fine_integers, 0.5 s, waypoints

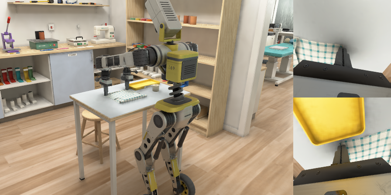R 560 -69 13, -1 0 -100, -100 1 1, 2. L 548 143 13, -2 0 -100, 100 -2 -2, 2. Base. Camera -1001 1110 651, 70 -63 -34, -66 -75 3
55977,-6875,1304,22010,-22317,-178,172,54801,14293,1303,-22276,-21931,144,207,0,0,0

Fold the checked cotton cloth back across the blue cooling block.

55559,-6918,3028,22059,-22366,-5,0,54395,14381,2947,-22397,-22018,1,320,-3,0,-1
